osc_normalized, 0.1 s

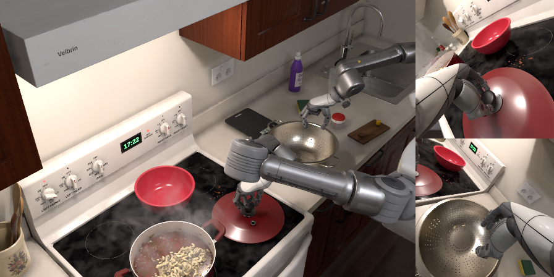R 562 -183 179, 0 1 -100, 91 42 1, 50, tips 13 18 134, 25 83 136, 7 84 135, -11 43 72. L 541 248 66, 0 0 -100, -57 -82 0, 33, tips 14 -24 134, 26 -73 135, 6 -72 135, -11 -46 60. Base. Camera -188 1194 1248, 56 -57 -60, -72 -69 -1

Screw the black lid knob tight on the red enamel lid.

[0.000, 0.000, 0.000, 0.000, 0.000, 0.000, 0.38, 0.008, 0.019, 0.000, 0.000, -0.022, 0.000, 0.000, -0.021, 0.000, 0.000, 0.000, 0.000, 0.000, 0.000, 0.000, 0.000, 0.000, 0.000, 0.36, 0.000, 0.000, 0.000, 0.000, 0.000, 0.000, 0.000, 0.000, 0.000, 0.000, 0.000, 0.000, 0.000, 0.000, 0.000]
